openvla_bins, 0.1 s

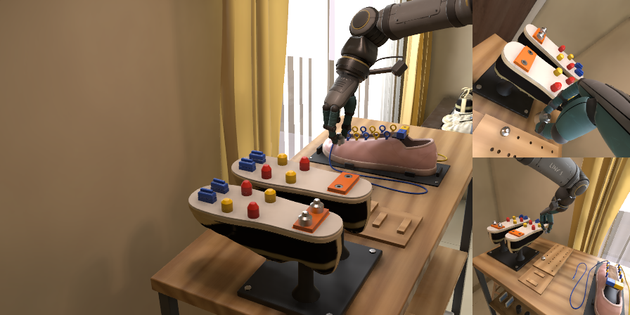R 198 -42 1061, 6 90 42, -75 32 -58, 8, tips 14 25 104, 15 53 105, 5 37 53. Base. Camera 612, -6 -91 -42

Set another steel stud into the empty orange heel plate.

125 135 111 127 116 122 0 128 128 128 128 128 128 128 128 128 128 128 128
